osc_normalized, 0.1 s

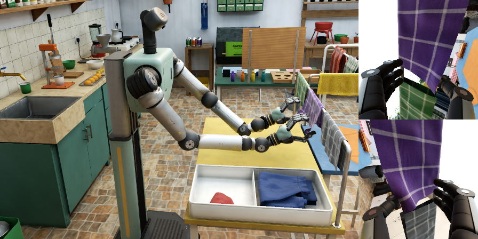R 805 -81 229, 88 0 47, -47 1 88, 65, tips 0 -42 145, 23 41 147, 0 41 147, -23 41 147. L 796 149 233, 89 0 46, 46 1 -89, 65, tips 0 42 145, 23 -41 146, 0 -41 146, -23 -41 146. Base. Camera 504 -1614 869, -18 91 -37, 98 18 -4

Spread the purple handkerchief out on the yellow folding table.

[-0.018, 0.001, 0.009, 0.000, 0.000, 0.000, -0.04, 0.000, 0.000, 0.000, 0.000, 0.000, 0.000, 0.000, 0.000, 0.000, 0.000, 0.000, 0.000, -0.019, 0.001, 0.009, 0.000, 0.000, 0.000, -0.04, 0.000, 0.000, 0.000, 0.000, 0.000, 0.000, 0.000, 0.000, 0.000, 0.000, 0.000, 0.000, 0.000, 0.000, 0.000]
